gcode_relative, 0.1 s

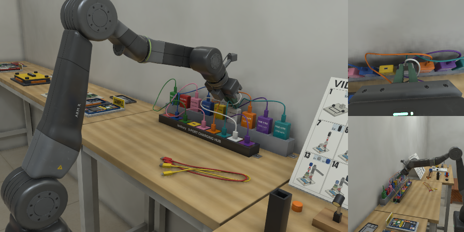R 726 -59 122, 71 0 -71, 0 -100 0, 11. Base. Camera -130 -672 385, 65 70 -29, 74 -67 4

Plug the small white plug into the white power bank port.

G91 G1 X0.0 Y0.0 Z0.0 A0.0 B0.0 C0.0 S26.1
